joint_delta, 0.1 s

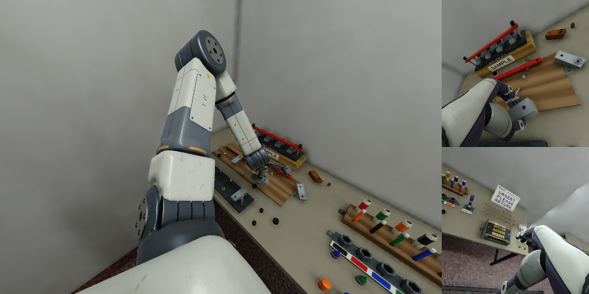R joints -50 83 104 110 96 -106 14, 340 -497 433, 0 0 -100, 100 0 0, 96, tips 15 -12 123, 21 106 124, 4 106 125, -13 107 122, -28 104 102. L joints -31 132 -12 129 35 -43 132, 433 429 99, 1 0 -100, -79 -61 0, 24, tips 15 -26 124, 24 -66 125, 6 -66 126, -10 -43 56, -22 -42 51. Torso joints 739. Base. Head 67 36. Camera 85 80 610, 32 74 -59, 92 -40 0

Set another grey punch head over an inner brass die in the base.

R500500500501500499501500 L515485493501563452515485t502478492i498512497m499512496r500500500l501501500 B500500500 E500500
